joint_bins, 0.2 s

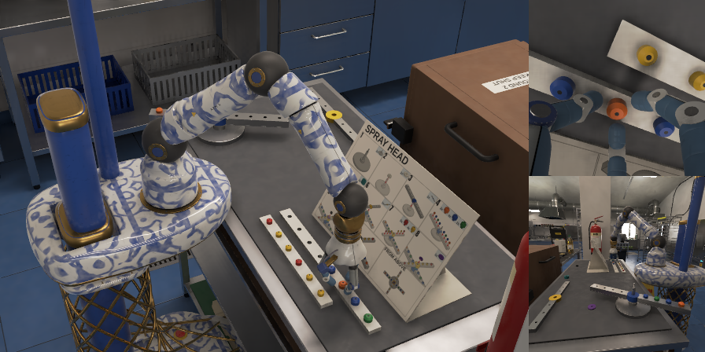R joints 38 44 -23 98 23 43 -157, 343 -401 35, 0 -1 -100, 9 100 -1, 32, tips 0 -24 147, 21 12 146, -21 12 147. Torso joints 578. Base. Camera -294 -1322 1206, 34 72 -61, 90 -43 0

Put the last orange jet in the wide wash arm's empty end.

128 128 128 128 128 128 128 46 128 132 128 125 126 128 131 126 128 128 128 128 128
